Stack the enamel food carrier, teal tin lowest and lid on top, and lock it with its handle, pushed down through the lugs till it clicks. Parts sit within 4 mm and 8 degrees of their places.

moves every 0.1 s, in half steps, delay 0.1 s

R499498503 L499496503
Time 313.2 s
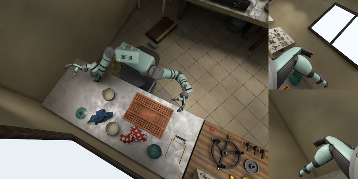C571 R359768383424511436435479573081t513490603i518589604m503590605e393841404 L568783316407483467464519591080t513510603i518411604m503411605e598844408

R500490504 L500490504
R502476508498500501500e502480508 L503478505498500501500e508476507
R503460507e506464522 L503462507e511458510
R504448509e509452524 L502448510e516444510
R502444508e509448518 L501444506e523438507
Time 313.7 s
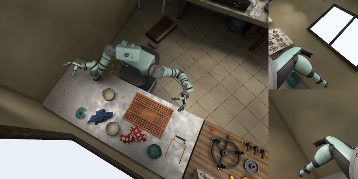C571 R359761384424510436435480573081t513490603i518589604m503590605e393836405 L568776317407482467464520591080t513510603i518411604m503411605e599839409

R499452503e509454520 L499452503e520444504
R497460499e508460523 L498458501500500500500e513450505
R497462499e507462523 L497460499e512454503
R498462501e507462523 L498460501e512454503
R499462503e507462523 L499460503e513452505
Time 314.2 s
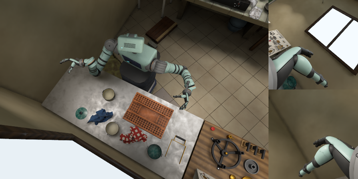C571 R359748384424510436435479573081t513490603i518589604m503590605e396820411 L568763317407482468464520591080t513510603i518411604m503411605e604821411

R498464501e508462523 L498460501e513450505
R497472499e508466527 L500468500502500499500e509456505
R497486499e505480524 L497484499e504472505
R496498502502500499500 Le501488502
hold
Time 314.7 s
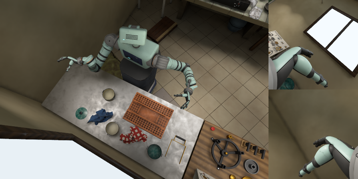C571 R359743384424510436435479573081t513490603i518589604m503590605e398814418 L568757317407482468464519591080t513510603i518411604m503411605e606812412

hold
hold
hold
hold
L500498500500498500500
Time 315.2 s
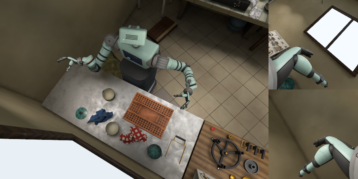C571 R359743383424511436435479573081t513490603i518589604m503590605e397814417 L568757316407482468464519591080t513510603i518411604m503411605e606812412

L498502492498496501500
L497506484496496502500e490518483
L493510477495494504500e484526475
L488514470494492505500e480530472
L483518464492490506500e477532466
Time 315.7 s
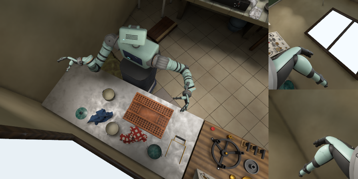C571 R359743383424511436435479573081t513490603i518589604m503590605e397813417 L567760311409479464460521589080t513510603i518411604m503411605e604816409

L476518458490488507500e472534460
L463518455487490506500
L450514455483490506500
R499498503 L435510456480490505500e449538440
L423500459476490500500e448532436
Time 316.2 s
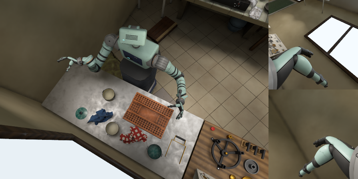C571 R359743383424511436435479573081t513490603i518589604m503590605e397814417 L555765297415467459449531581080t513510603i518411604m503411605e592828393

L426488469469484495500e446528437
L440478480459472488500e447522445
L445468491449464482500e449516449
L436462506443462478500e451512448
L421460520437464479500e448510447
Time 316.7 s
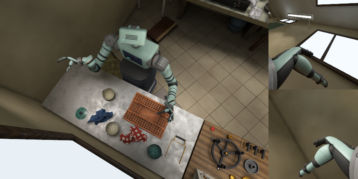C571 R359743383424511436435479573081t513490603i518589604m503590605e397813417 L538760291421460454439561551080t513510603i518411604m503411605e580833380

L406460536432466477500e445504444
L391460554426468475500e443500445
L377466572420474476500e443494445
L365476588415480474500e442488443
L356490603412484473500e440484444
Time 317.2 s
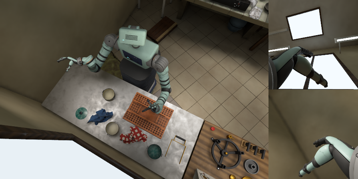C571 R358743383424511436435479573081t513490603i518589604m503590605e397813417 L508750305424446464450584479080t513510603i518411604m503411605e564835366

L354508613408490475500e439482447
L357526619406496474500e439476447
L362546621405500472500e440470449
L363564627404512470500e433464448
L354570653408536464500e410448441
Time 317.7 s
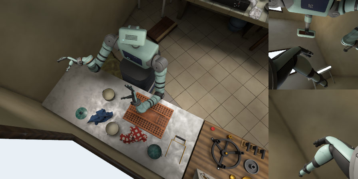C571 R358743383424511436435479573081t513490603i518589604m503590605e397813417 L464760342412454514468536413080t513510603i518411604m503411605e542828350

L358572682419558454500e390428437
L385582692421564445500e385414444
L421600675417558442500e387404458
L454612641414548444500e398400471
L481620600408538446500e407398482
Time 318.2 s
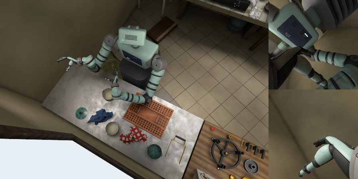C571 R358743384424511436435479573081t513490603i518589604m503590605e397813417 L436789390432530567429496430080t513510603i518411604m503411605e512806338

L498620556405528450500e416400491
L508610516406520456500e427402499
L512594483410514463500e437406508
L513574458413508470500e447412514
L512556441417504475500e454420520
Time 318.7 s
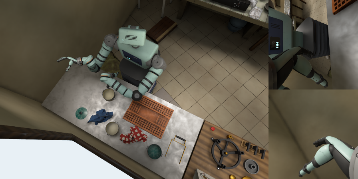C571 R358743384424511436435479573081t513490603i518589604m503590605e397814417 L438818393465590527413480455080t513510603i518411604m503411605e495785338

L511536430423500481500e461430521
L509518430430498487500e470438521
L505506431440496491500e475446521
L505496440451496494500e480456518
L504490452459496497500e484464517
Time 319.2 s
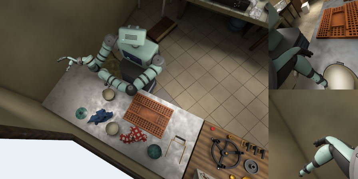C571 R358743384424511436435479573081t513490603i518589604m503590605e397813417 L440826371479591464410468471080t513510603i518411604m503411605e486767343

L503488463468498498500e490476511
L502490477479498499500e494488507
L501494488491500500500e497494504
L503496496497500499500e499496503
hold
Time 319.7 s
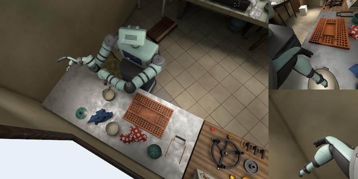C571 R358743384424511436435479573081t513490603i518589604m503590605e397813417 L440824363482582446409464477080t513510603i518411604m503411605e483761346

hold
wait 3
L505496502
L505494502
hold
hold
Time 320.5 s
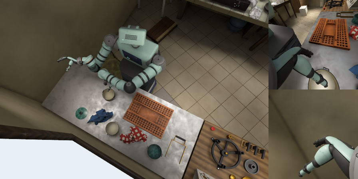C571 R358743384424511436435479573081t513490603i518589604m503590605e397813417 L441824363482582445409465477080t513510603i518411604m503411605e483760346

L501514502t500499500i500501500m500502500
L501532502t500495501i500505501m500505500
L499538503i500506501m500505500
L499538503499500503500t500492501i500507501m500505500
L499540503i500505500m500505500
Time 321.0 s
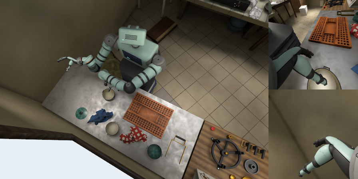C571 R358743384424511436435479573081t513490603i518589604m503590605e397813417 L440830363482582445409465477078t513506604i518416605m503415605e482765347

L499540503t500495500i500504500m500505500
L501538502t500496500i500504500m500505500
L501538502t500496500i500504500m500505500
L501538502t500496500i500504500m500505500
L501538502t500496500i500504500m500505500
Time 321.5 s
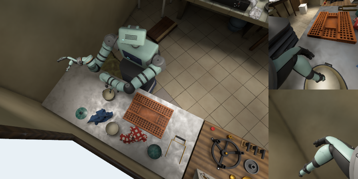C571 R358743384424511436435479573081t513490603i518589604m503590605e397813417 L439843364482582445410464476061t513498605i518424605m504423605e481774349

L501536502t500496500i500504500m500505500
L503532501t500496500i500504500m500505500
L503518501t500496500i500504500m500505500
L503504501t500496500i500505500m500505500
Lt500496500i500505500m500505500
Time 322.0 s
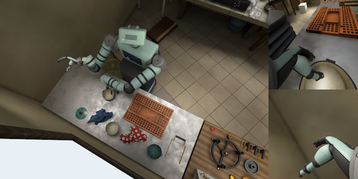C571 R358743384424511436435479573081t513490603i518589604m503590605e397813417 L439851364482582445410464477050t513493605i518429605m504430605e481779351

Lt500496500i500505500m500505500
Lt500496500i500505500m500505500
Lt500496500i500505500m500505500
Lt500496500i500505500m500505500
Lt500496500i500506500m500505500
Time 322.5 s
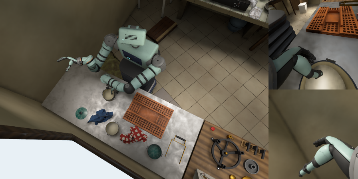C571 R358743384424511436435479573081t513490603i518589604m503590605e397813417 L439851364482582445410464477037t513487605i517437605m504438605e481779351

Lt500495500i500506500m500505500
Lt500495500i500506500m500505500
Lt500495500i500506500m500505500
Lt500495500i500506500m500505500
Lt500495500i500506500m500505500
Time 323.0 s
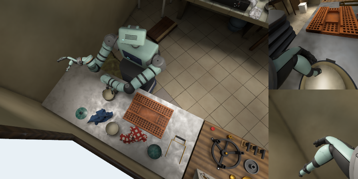C571 R358743384424511436435479573081t513490603i518589604m503590605e397813417 L439851364481582445410464477022t513480605i517446606m504445605e481779351

Lt500495500i500506500m500505500
Lt499495500i500506500m500505500
Lt499494500i500507500m500505500
Lt500494500m500501500
Lt500494499
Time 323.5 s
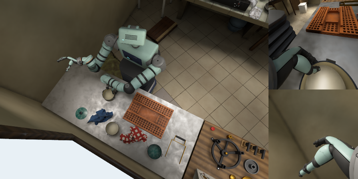C571 R358743384424511436435479573081t513490603i518589604m503590605e397813417 L439851364481582445410464477007t513473605i518455606m504452606e481779351

Lt500494500
Lt500495498i500505498m500503499
Lt501487495i499511496m500506498
Lt503480490i498516492m500509496
Lt503479490i498516492
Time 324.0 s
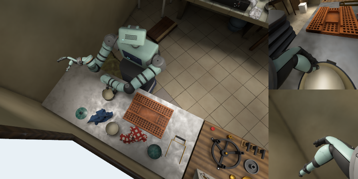C571 R358743384424511436435479573081t513490603i518589604m503590605e397813417 L439851364482582445410464477000t512468604i518458605m504454605e481779351

Lt503482493i498513494
Lt505480492
Lt505482493i498512495
Lt506481492i498512494
hold
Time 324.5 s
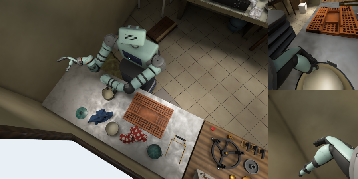C571 R358743384424511436435479573081t513490603i518589604m503590605e397813417 L439851364482582445410464477000t511467604i519460605m503454605e481779351

Lt507481492
Li499508497
Lt508481492i499509496
Li499510496
hold
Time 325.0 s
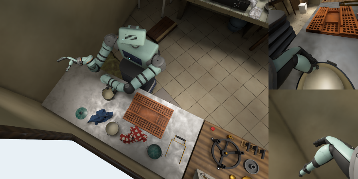C571 R358743384424511436435479573081t513490603i518589604m503590605e397813417 L439851364482582445410464477000t513467604i518459605m503454605e481779351

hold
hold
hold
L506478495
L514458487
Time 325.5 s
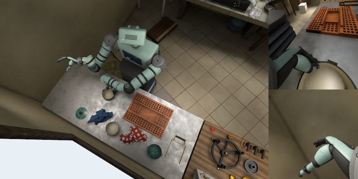C571 R358743384424511436435479573081t513490603i518589604m503590605e397813417 L439851364482582445410464477000t514467604i522461605m503455605e481779351

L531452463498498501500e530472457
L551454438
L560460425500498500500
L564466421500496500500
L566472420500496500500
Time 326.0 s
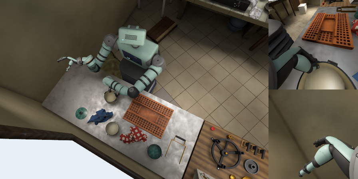C571 R358743383424511436435479573081t513490603i518589604m503590605e397813417 L450839349482581445410464476000t514467604i522460605m503455605e495769335

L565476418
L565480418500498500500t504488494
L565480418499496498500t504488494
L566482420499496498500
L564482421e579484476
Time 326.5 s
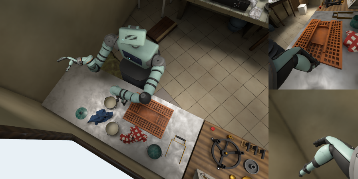C571 R358743384424511436435479573081t513490603i518589604m503590605e397813417 L466834329483582445411464473000t513460602i521462604m504460603e513762325

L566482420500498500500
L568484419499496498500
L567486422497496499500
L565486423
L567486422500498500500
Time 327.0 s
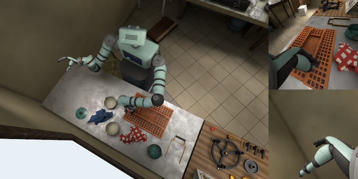C571 R358743383424511436435479573081t513490603i518589604m503590605e397813417 L487830304485582444412463471000t513460602i521462604m504460603e538756320

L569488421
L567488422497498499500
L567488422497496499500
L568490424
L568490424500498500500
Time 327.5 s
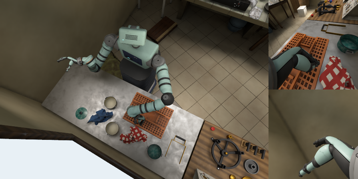C571 R358743383424511436435479573081t513490603i518589604m503590605e397813417 L506828281486582444412464469000t513460602i521462604m504460603e552754322

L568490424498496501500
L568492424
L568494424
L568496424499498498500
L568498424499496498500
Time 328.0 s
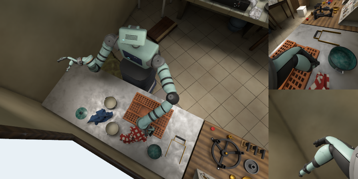C571 R359743383424511436435479573081t513490603i518589604m503590605e397813417 L523827262487582444413463467000t513460602i521462604m504460603e558755323

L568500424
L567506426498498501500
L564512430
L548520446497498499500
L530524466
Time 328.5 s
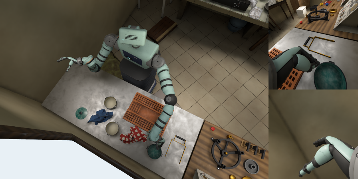C571 R359743383424511436435479573081t513490603i518589604m503590605e397813417 L544829239489582444414464464000t513460602i521462604m504460603e553765321

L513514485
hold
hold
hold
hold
